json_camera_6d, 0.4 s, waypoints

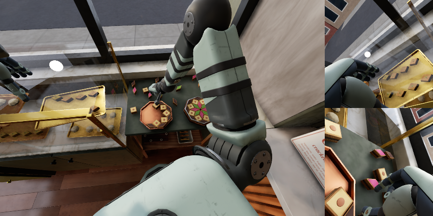R -42 -71 705, 8 44 89, -75 -56 35, 19, tips 13 18 104, 13 62 105, 5 37 61, -8 34 55. L -353 -61 299, 0 53 85, 50 74 -46, 81, tips 13 10 103, 18 -89 104, 3 -89 105, -11 -90 102. Base. Head -30 58. Camera 615, 0 -53 -85
{"right": {"position": [-0.042, -0.071, 0.705], "rotation": [-0.651, 0.701, -0.290, -0.754, -0.557, 0.347], "gripper": 0.019, "thumb": [0.013, 0.018, 0.104], "index": [0.013, 0.062, 0.105], "middle": [0.005, 0.037, 0.061], "ring": [-0.008, 0.034, 0.055]}, "left": {"position": [-0.353, -0.061, 0.299], "rotation": [0.867, -0.423, 0.264, 0.499, 0.736, -0.457], "gripper": 0.081, "thumb": [0.013, 0.010, 0.103], "index": [0.018, -0.089, 0.104], "middle": [0.003, -0.089, 0.105], "ring": [-0.011, -0.090, 0.102]}, "base": [0.000, 0.000, 0.000], "head": [-0.522, 1.014]}

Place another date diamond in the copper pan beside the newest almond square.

{"right": {"position": [-0.037, -0.196, 0.794], "rotation": [-0.595, 0.797, -0.106, -0.778, -0.538, 0.323], "gripper": 0.021, "thumb": [0.013, 0.016, 0.105], "index": [0.013, 0.062, 0.106], "middle": [0.005, 0.037, 0.062], "ring": [-0.008, 0.034, 0.055]}, "left": {"position": [-0.353, -0.062, 0.299], "rotation": [0.867, -0.423, 0.265, 0.499, 0.736, -0.458], "gripper": 0.081, "thumb": [0.013, 0.010, 0.103], "index": [0.018, -0.089, 0.104], "middle": [0.003, -0.089, 0.105], "ring": [-0.011, -0.090, 0.102]}, "base": [0.000, 0.000, 0.000], "head": [-0.522, 1.013]}
